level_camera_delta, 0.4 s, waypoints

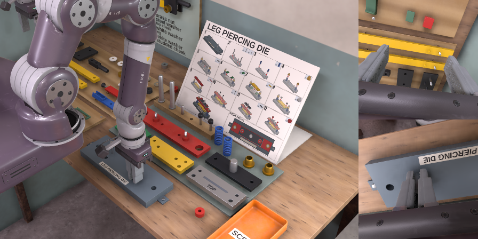R -123 902 921, 0 100 0, -70 0 71, 9. L -519 771 1508, 0 100 0, -71 0 71, 94. Base. Camera 934, 0 61 79, 100 0 0

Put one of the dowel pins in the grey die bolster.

R500501499500500500513 L500500500500500500500 B500500500
